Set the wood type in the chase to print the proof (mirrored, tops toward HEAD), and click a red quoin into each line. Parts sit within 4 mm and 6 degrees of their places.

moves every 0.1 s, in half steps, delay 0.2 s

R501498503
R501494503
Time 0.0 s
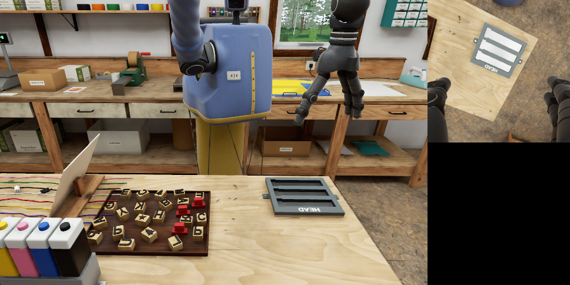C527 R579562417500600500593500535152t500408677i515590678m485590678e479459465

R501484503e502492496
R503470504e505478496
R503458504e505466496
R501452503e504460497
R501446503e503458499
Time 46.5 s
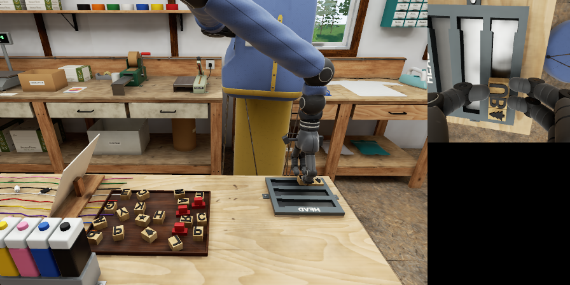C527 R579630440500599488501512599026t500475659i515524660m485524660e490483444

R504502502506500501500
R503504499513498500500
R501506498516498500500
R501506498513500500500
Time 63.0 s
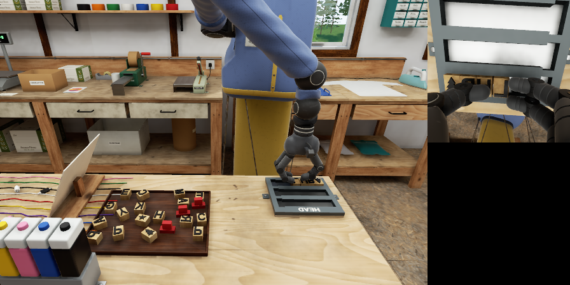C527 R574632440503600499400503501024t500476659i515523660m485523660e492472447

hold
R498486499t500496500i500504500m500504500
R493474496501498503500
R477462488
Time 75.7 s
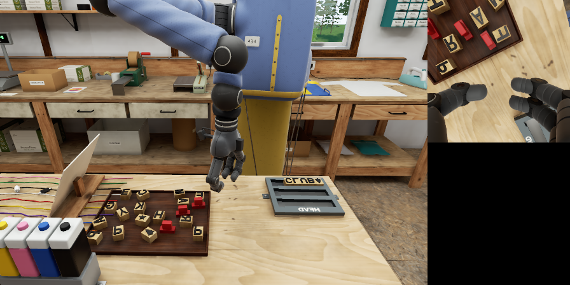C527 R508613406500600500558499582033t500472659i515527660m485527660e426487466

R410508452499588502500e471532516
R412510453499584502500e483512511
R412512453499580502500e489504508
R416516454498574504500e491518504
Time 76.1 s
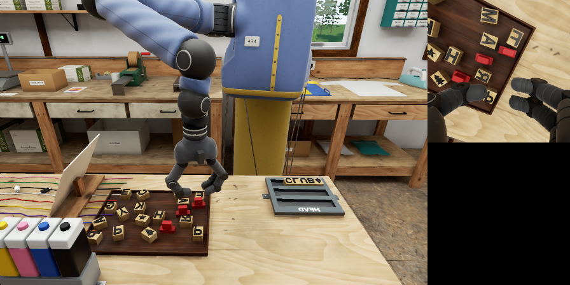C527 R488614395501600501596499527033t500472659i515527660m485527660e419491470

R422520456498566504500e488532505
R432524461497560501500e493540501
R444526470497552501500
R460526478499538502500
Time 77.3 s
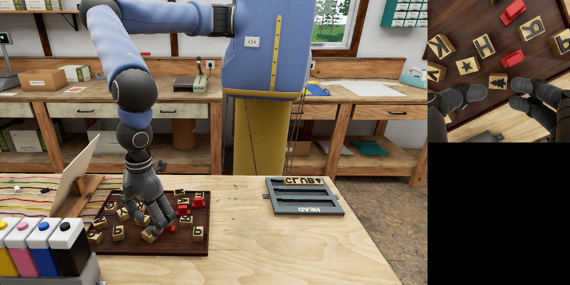C527 R458626379500600500583500444033t500472659i515527660m485527660e416502472

R502506501
R504516502
R504522502499502502500
R502520501
R502518501
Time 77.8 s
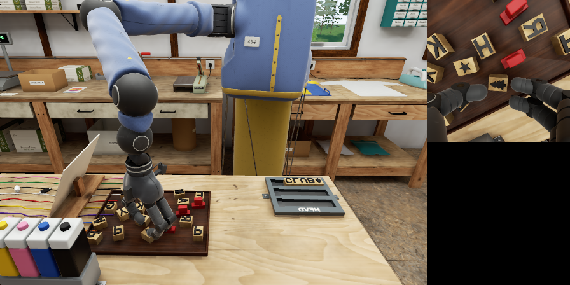C527 R458628379500600500583500444033t500472659i515527660m485527660e416503471

R502514501
R503508504
R504502502498500499500
hold
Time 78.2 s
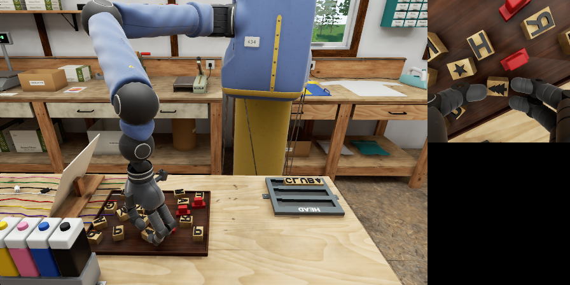C527 R458633379499600500582501443033t500472659i515527660m485527660e417506471

hold
Rt500507500i500496500m500496500
Ri500495500m500495500
Rt500506500m500495500
R501498503t500499499i500499500m500499500
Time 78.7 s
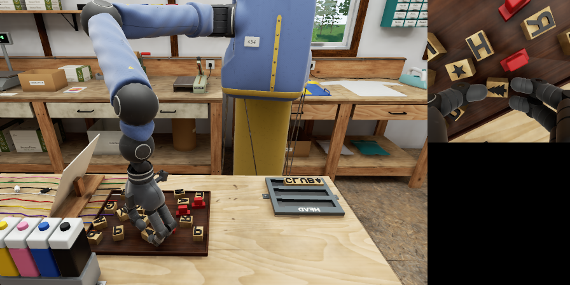C527 R459634379500600499582500443031t500473659i515526660m485526660e416507471

Rt500502497i500498498m500498498
Rt500504497i500496498m500496498
R502496501i500497499m500497499
R502492501t500505498m500497499
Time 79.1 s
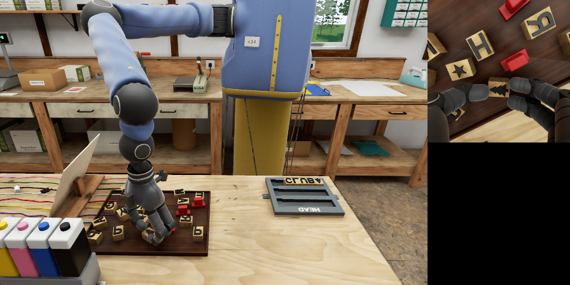C527 R458634379500600499582500443027t500475659i515524660m485524660e416507471

R502486501i500496499m500496499
R504476502t500506497m500495498e504488497
R504468502i500495498e504480497
R502460501e503480499
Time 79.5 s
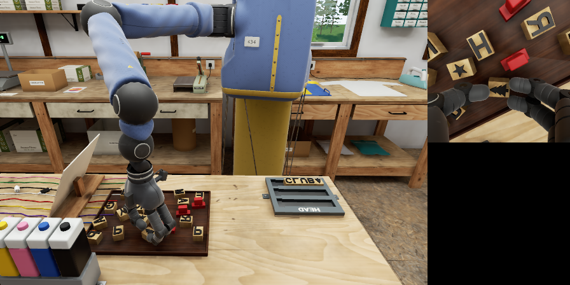C527 R458633379500600499582500443026t500475659i515524660m485524660e416506472

R502462501e503486499
R502474501e504496497
R504488502
hold
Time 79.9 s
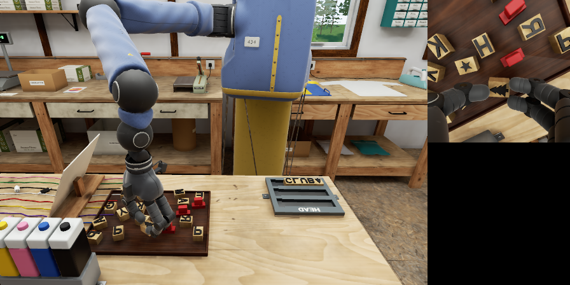C527 R458626379500600499582500443026t500475659i515524660m485524660e415501472

hold
R506486506500492500500
R515474510500482500500
R534464521500470500500
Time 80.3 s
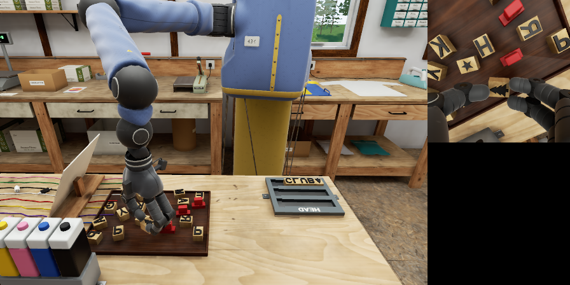C527 R459625379500600499582500443026t500475659i515524660m485524660e415501472

R555460532502460501500
R580460545502452501500
R598466558502446501500e515468492
R608474565501440498500e519470490
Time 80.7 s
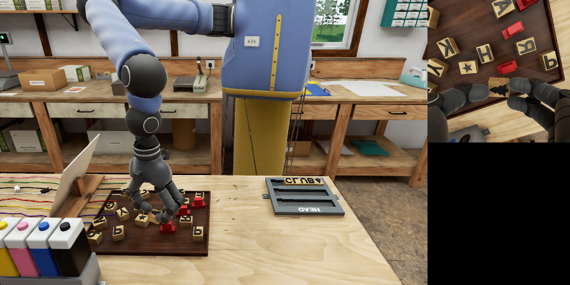C527 R465618383500600499592500461026t500475659i515524660m485524660e415495473

R612480567501436498500e523472487
R614484566501432498500
R614488566500430500500
R613492568500428500500
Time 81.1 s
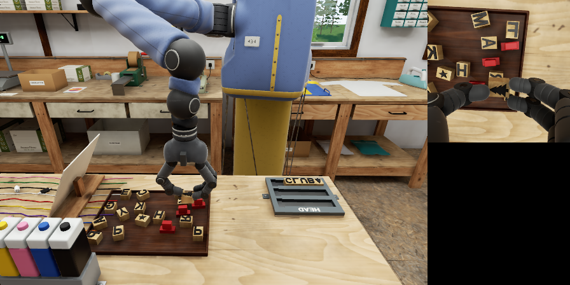C527 R487613396500600499600500504026t500475659i515524660m485524660e419488471

R615496569497428501500e547486471
R616500567496428500500e553484469
R613504568496430500500e558488468
R612508567495432502500
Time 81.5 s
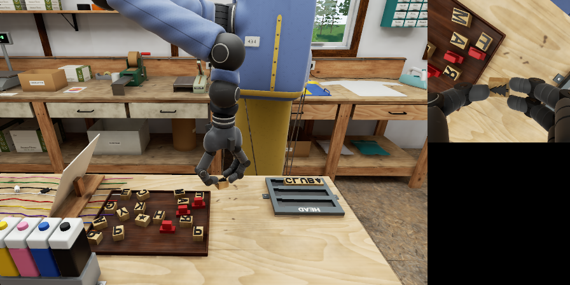C527 R511612410499600497584502554026t500475659i515524660m485524660e428483466

R612512567494436503500
R608518565495440504500
R605524563495444504500e580508461
R591528554496450503500e577512467
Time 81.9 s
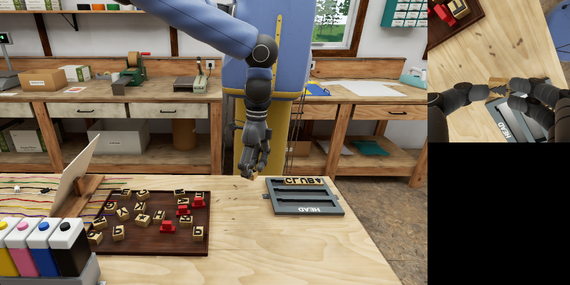C527 R535614425500600492546507588026t500475659i515524660m485524660e442481458

R576530545496458503500e567516473
R554532534496470503500
R537532524497480501500
R520524513
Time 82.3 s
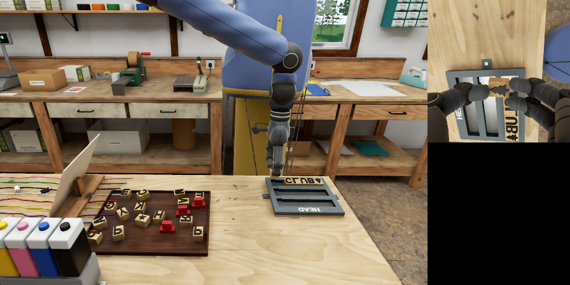C527 R554620436500599489510511599026t500475659i515524660m485524660e461482450

R509516505
R504506502
hold
hold
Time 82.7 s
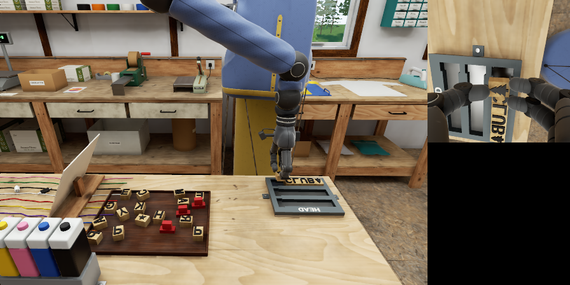C527 R559626439500599488501512599026t500475659i515524660m485524660e466487448

hold
R502502501
R504506502
R504508505502498501500
R504510505
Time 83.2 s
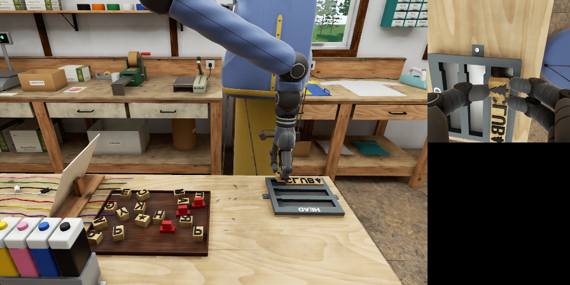C527 R560627439500599488501512599026t500475659i515524660m485524660e466487448

R504510502
R502508501
R502506501
hold
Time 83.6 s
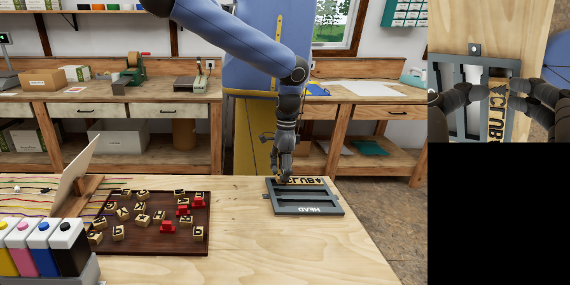C527 R560629440500599489500511599026t500475659i515524660m485524660e467489447

R503500504
R503500506502500501500
R503502504506500501500
R502502501511500501500
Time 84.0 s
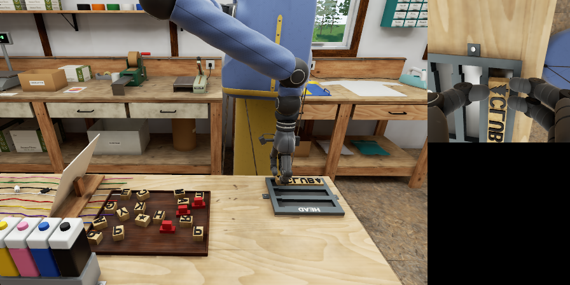C527 R560630440500599488501512599026t500475659i515524660m485524660e467490447

R503504499513500500500
R504506497513500500500
R504506497512500499500
R505506498
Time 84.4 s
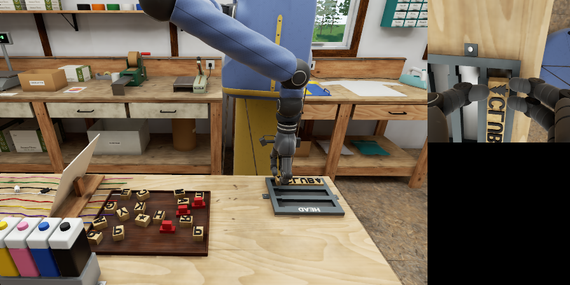C527 R560631440500600495500505600026t500475659i515524660m485524660e467491447

R509504500
R509500500
R506498501
Rt500505498m500496498
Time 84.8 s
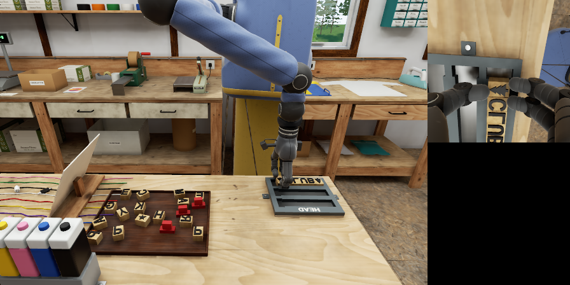C527 R561633440500600501500499600026t500475659i515524660m485524660e467494447

Rt500502499i500498499m500498499
R504498500502500501500t500499500i500501500m500501500
Rt500498500i500502500m500502500
Rt500497500i500503500m500503500
hold
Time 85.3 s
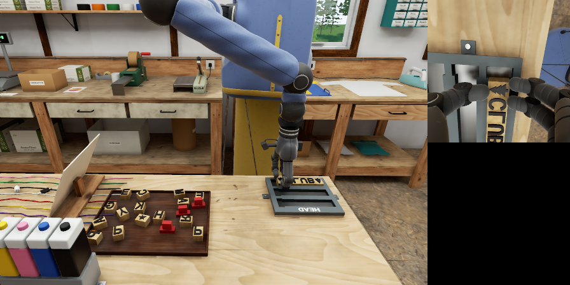C527 R561633440500600501500499600026t500475659i515524660m485524660e468494447

hold
hold
hold
hold
R500486500500506500500e492490502
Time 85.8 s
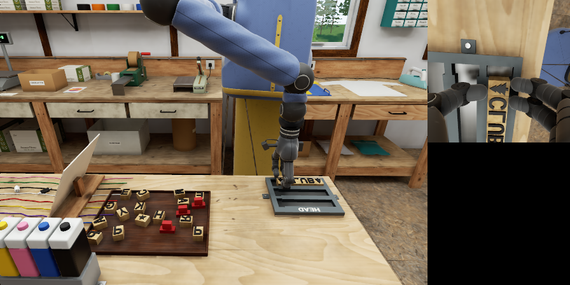C527 R561633440500600501500499600032t500472659i515527660m485526660e468494446

R495474497498516499500e486484506
R479462489497526501500
R461456479499534502500
R438454464500542500500
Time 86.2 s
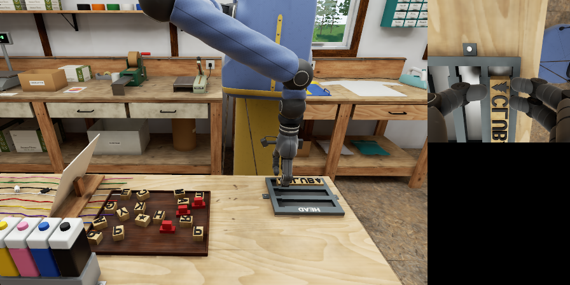C527 R560629439500600501508499600032t500472659i515527660m485526660e467491447

R419456452500546500500
R410464444500550500500
R408472443499554502500e425490534
R406480443499558502500e432494534
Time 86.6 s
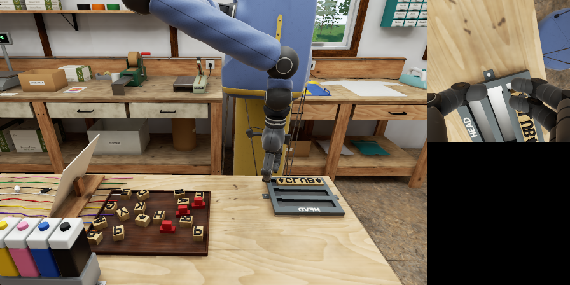C527 R545620430500600500539500592032t500472659i515527660m485527660e453487452

R404484442499560502500
R403488441499560502500
R402494442499558502500
R402500442499558502500
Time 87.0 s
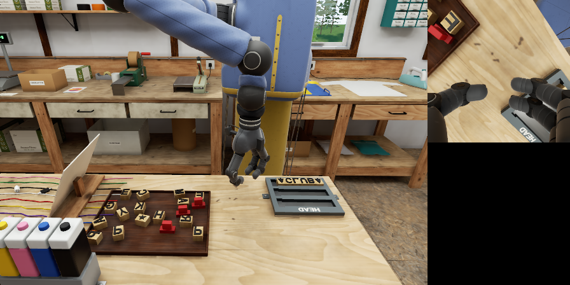C527 R524616417500600500575500567032t500472659i515527660m485527660e437486460

R404506442499556502500e454520525
R406510443499552502500e464520521
R411514445499548502500e470520518
R423520454499544502500
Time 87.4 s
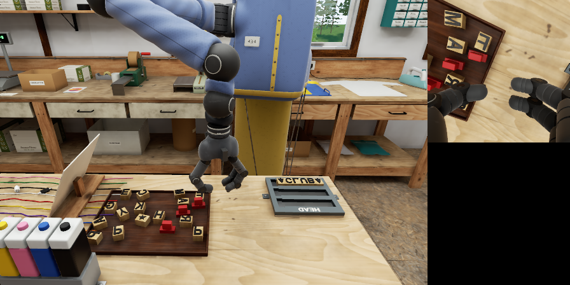C527 R502617404500600501596499529032t500472659i515527660m485527660e426489466

R434522462497536501500
R452524472497526501500
R468522480499516502500
R483518489499508502500
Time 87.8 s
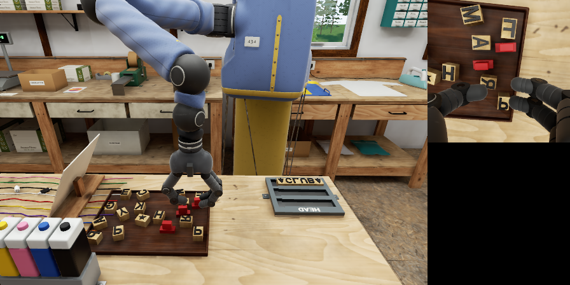C527 R486622394501600500600499499032t500472659i515527660m485527660e420494470

R495512497
R500506500
hold
hold
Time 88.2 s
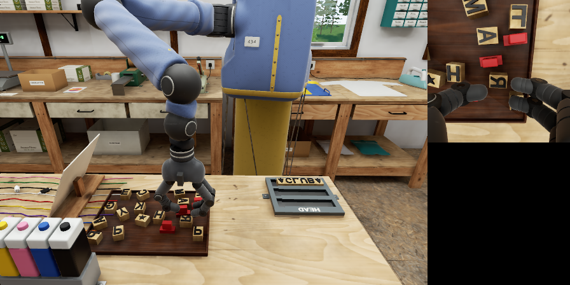C527 R482626392500600500600500494032t500472659i515527660m485527660e419498470

hold
hold
hold
R504496502
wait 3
R503506504
R502516505500498500500
R502522505
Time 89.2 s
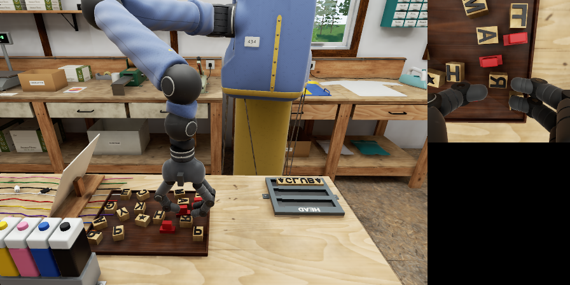C527 R482626391500600500600500494032t500472659i515527660m485527660e419498470

R501520503
R504518502
R504514502
R504508502
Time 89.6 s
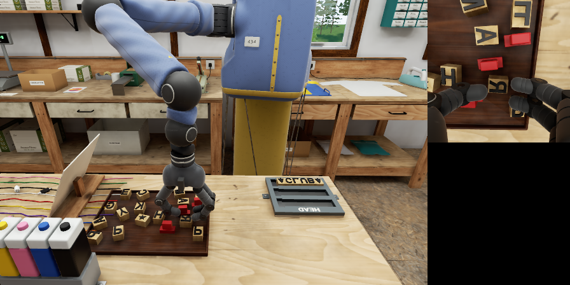C527 R482631392500600500600500495032t500472659i515527660m485527660e419501469

R502502501
R502500501
Rt500506500i500496500m500495500
Rt500507500i500495500
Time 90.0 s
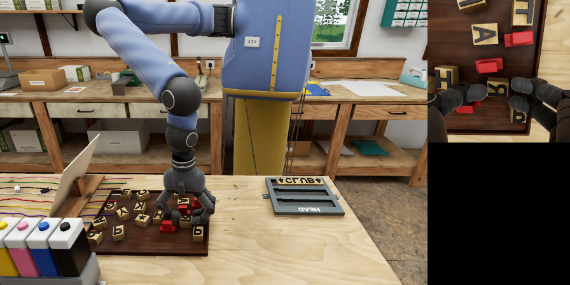C527 R482633392500600500600500495032t500472659i515527660m485527660e420502469

Ri500495500m500495500
Rt500499499i500499500m500499499
Rt500502497i500498498m500497498
Rt500504497i500496498m500496498
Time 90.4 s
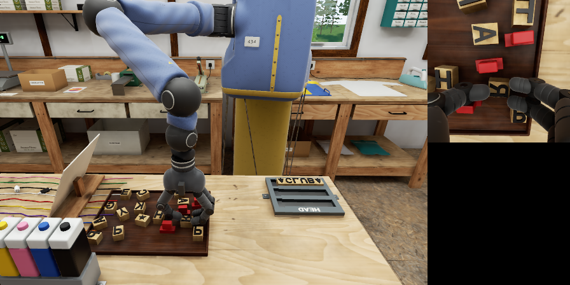C527 R482633392500600500600500495026t500476660i515524661m485524661e419502469

Rt500506497i500496498m500495498
R504492502e504494497
R504484502t500507497i500495498
R502474501
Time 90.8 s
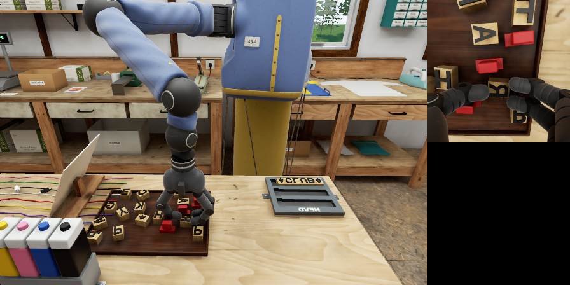C527 R482634392500600500600500495026t500475659i515524660m485523660e419502469

R501468503
R502462501
R502462501
R502474501
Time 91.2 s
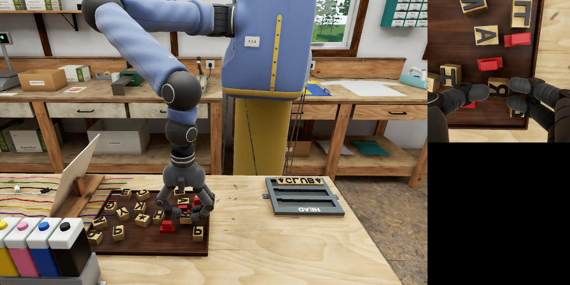C527 R482629392500600500600500495026t500475659i515524660m485523660e419499469

hold
hold
hold
hold
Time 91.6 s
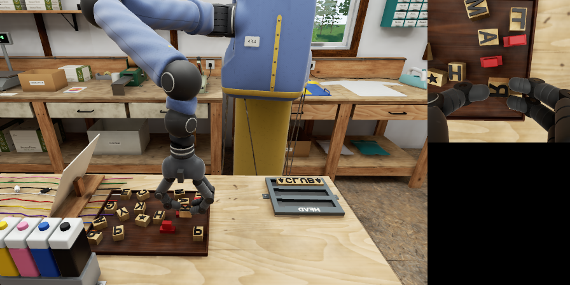C527 R482624392500600500600500495026t500475659i515524660m485523660e419496470

R505490503500490500500
R509482505500480500500
R520476506500468500500
R529472509500456500500e519472490
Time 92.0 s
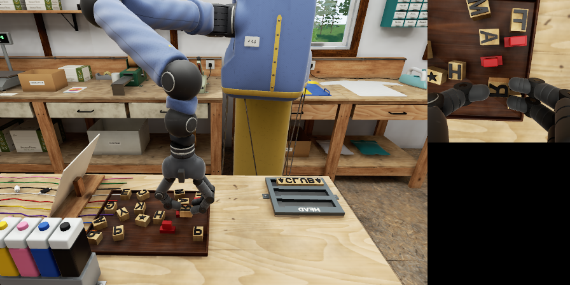C527 R483623392500600500600500500026t500475659i515524660m485523660e419496470

R545470513500448500500
R559470518500442500500
R564474521502436501500
R566478522502432501500e538470480
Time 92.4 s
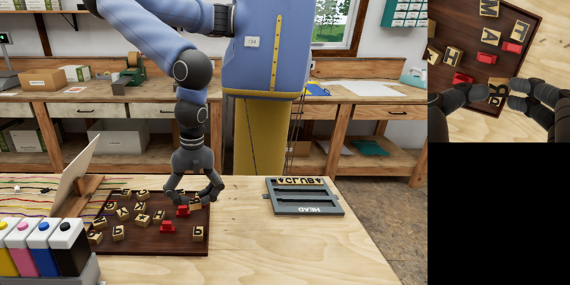C527 R490618394500600500594500533026t500475659i515524660m485523660e422490469

R568484521500428500500e541472479
R568484521500424500500e540472481
R570486522501420498500e545474479
R570488522501418498500e547472480
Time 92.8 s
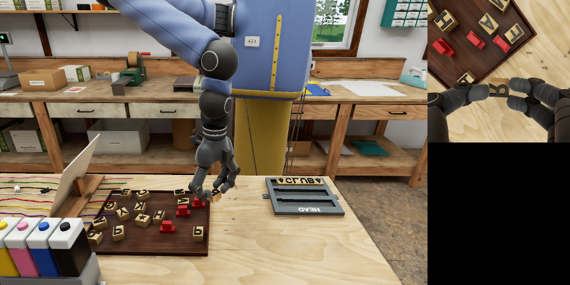C527 R504615399500600500565500576026t500475659i515524660m485523660e429483465

R570490522501414498500e549472481
R570490522500412500500
R568492521500410500500
R570494522501408498500
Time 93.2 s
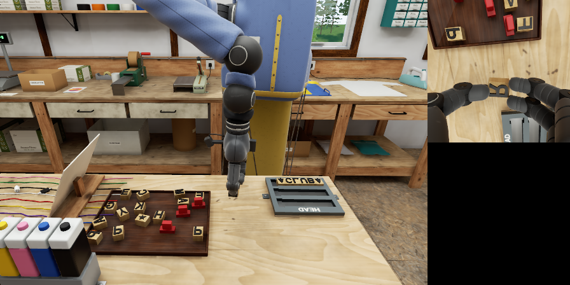C527 R519613403500600500508500600026t500475659i515524660m485523660e440476461

R570494522501406498500e559468484
R570496522501406498500
R570498522500408500500
R567498523500408500500
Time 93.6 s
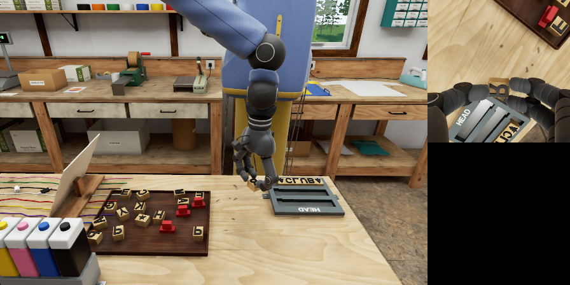C527 R533612408500600500442500581026t500475659i515524660m485523660e452469457

R567500523501406498500e570474488
R568500521501406498500e574472490
R570502522498410499500e575476491
R570504522498412499500
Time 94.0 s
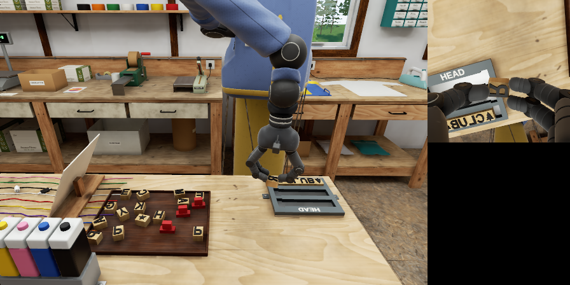C527 R548612412500600500403500525026t500475659i515524660m485523660e468462454

R570504522498412499500
R569506524497416501500
R567508523495420502500e559504491
R568510521495422502500e553514490
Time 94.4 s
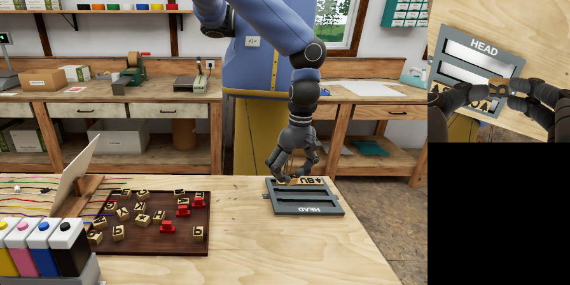C527 R563614417500600499408499460026t500475659i515524660m485523660e484457453

R567512523494426503500e563508493
R567514523494430503500e570504497
R566518522494436503500e551526489
R562522520493442505500e545532488
